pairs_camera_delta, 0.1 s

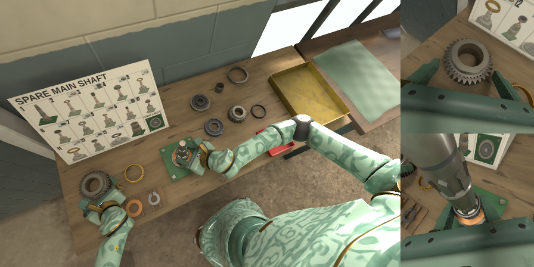R -68 78 722, -72 -7 69, 42 -83 36, 51. L -370 212 689, -64 -25 73, 65 -68 34, 110. Base. Camera 783, 10 -36 -93

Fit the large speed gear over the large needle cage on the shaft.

R: position x=-1 y=+1 z=+3 rotation rx=+0.0 ry=+0.2 rz=+0.0 grip=-10 | L: position x=-9 y=-3 z=+12 rotation rx=-0.2 ry=+0.3 rz=+0.9 | base forward=+0 left=+0 turn_left=+0.0
